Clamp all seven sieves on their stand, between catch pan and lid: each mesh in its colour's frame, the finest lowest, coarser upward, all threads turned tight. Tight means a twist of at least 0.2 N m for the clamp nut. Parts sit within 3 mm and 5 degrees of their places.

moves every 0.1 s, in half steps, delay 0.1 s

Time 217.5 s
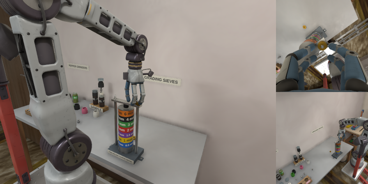C518 R499561416500600500541500409035t519475647i518526646m482524646r482476646e439473349

R499464513500492500500
R497480529500482500500
R496500546500468500500
R494516566500452500500
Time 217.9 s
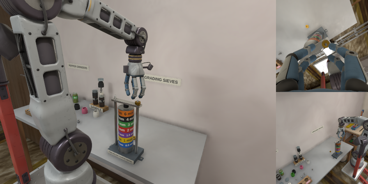C518 R498555420500600500550500413034t518475647i518526647m482525646r482475646e439473349

R493532577500442500500
R493548577500436500500
R492562569502434501500
R495578561502434501500
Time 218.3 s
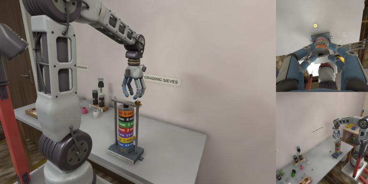C518 R497563436501600499582499442034t518475647i518526647m482525646r482475646e447473359

R495588553502436501500
R497596545502438501500
R500600539503442499500
R503602534503448499500
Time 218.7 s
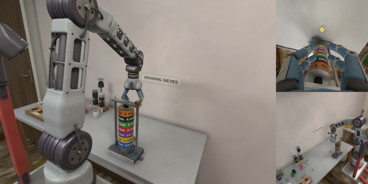C518 R496582447500600499599500485034t518475647i518526647m482525646r482475646e454475373

R507602527502456501500
R514604520500466500500
R517606514500478500500
R514606508503488499500
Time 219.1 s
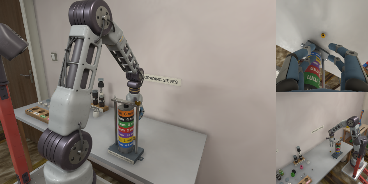C518 R498604452500600499599500515034t518475647i518526647m482525646r482475646e462479388

R510606503
R504600500500498500500
R503588499
R501566498
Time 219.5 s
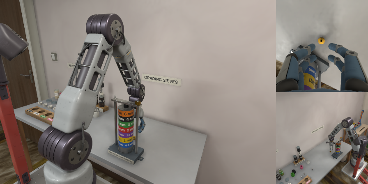C518 R500626453500600500598500519034t518475647i518526647m482525646r482475646e471487402

R498542499
R500518500
R500504500
hold
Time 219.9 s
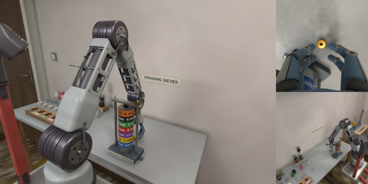C518 R500633453500600500598500519034t518475647i518526647m482525646r482475646e475492409

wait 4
R499514497
R499526495
R500530496
R501524498
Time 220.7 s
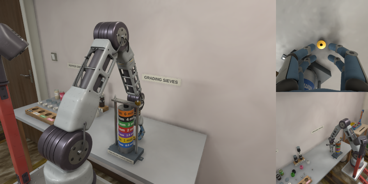C518 R500636452500600500598500519034t518475647i518526647m482525646r482475646e476493410

R500518500
hold
R500500500
hold
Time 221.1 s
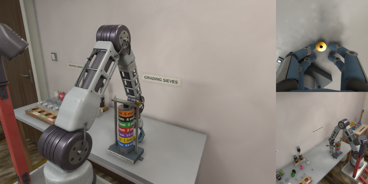C518 R500640452500600500598500519034t518475647i518526646m482525646r482475646e477495412

Rt500502500i500499500m500499500r500501500
Rt500505500i500495500m500496500r500505500
R500500500500498500500t500505500
Rt500505500i500495500m500496500r500505500
Rt500505500i500495500m500496500r500505500
Rt500501500i500498500m500496500
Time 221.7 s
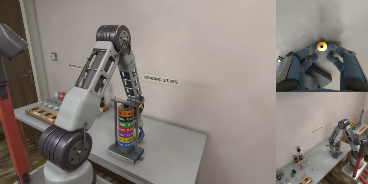C518 R500640452500600500598500520025t518480647i518521647m482521646r482480646e477495412

Rt500501500m500499500r500501500
Rt500506498i500492497m500495498r500505498
R500496500t500511496i500486495m500489496r500511496
R500478500t500513495i500482493m500486494r500514494
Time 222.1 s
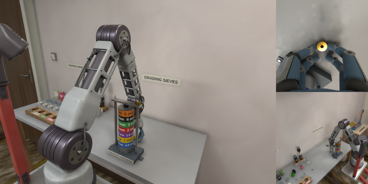C518 R500639452500600500598500520022t518482647i518520646m482516645r482485645e477495412

R497456501501498498500i500483494m500490496
R495428501500486500500t500512495i500482493m500494498r500506497
R489412503500472500500i500482494r500504499
R483412502500454500500
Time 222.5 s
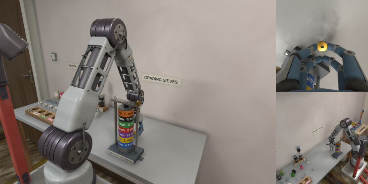C518 R500628452500600500597500526021t518483646i518520646m482507642r482494642e473490407

R477422503500442500500
R475432504499432502500
R472436505499428502500
R472438505500426500500
